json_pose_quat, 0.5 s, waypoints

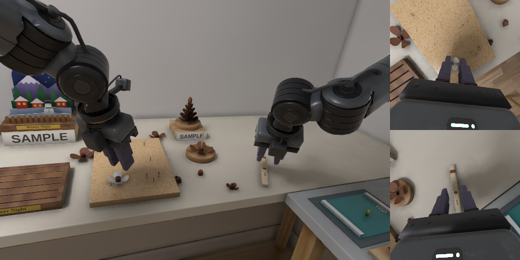R 306 -161 54, 46 -27 -85, -51 -86 0, 32. L 327 195 66, 27 -26 -93, -69 -72 0, 22. Base. Camera -144 221 354, 85 -33 -41, -32 -94 10
{"right": {"position": [0.306, -0.161, 0.054], "rotation": [0.073, 0.927, -0.252, 0.267], "gripper": 0.032}, "left": {"position": [0.327, 0.195, 0.066], "rotation": [0.070, 0.911, -0.365, 0.178], "gripper": 0.022}, "base": [0.000, 0.000, 0.000]}

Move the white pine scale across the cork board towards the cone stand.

{"right": {"position": [0.306, -0.162, 0.054]}, "left": {"position": [0.331, 0.199, 0.034], "rotation": [0.070, 0.914, -0.360, 0.174]}}
